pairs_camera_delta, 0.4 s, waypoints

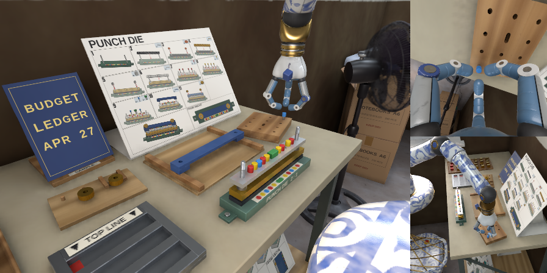R 230 -81 752, 1 90 43, -65 -32 69, 22, tips 0 -19 132, 16 9 133, -17 10 132. Base. Camera 1126, -2 -90 -44

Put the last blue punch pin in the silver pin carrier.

position x=+2 y=+2 z=+10 rotation rx=+0.6 ry=-0.5 rz=-0.2 grip=-1 thumb thumb_x=+0 thumb_y=+0 thumb_z=+0 index index_x=+0 index_y=+0 index_z=+0 middle middle_x=+1 middle_y=+0 middle_z=+0 | base forward=+0 left=+0 turn_left=+0.0
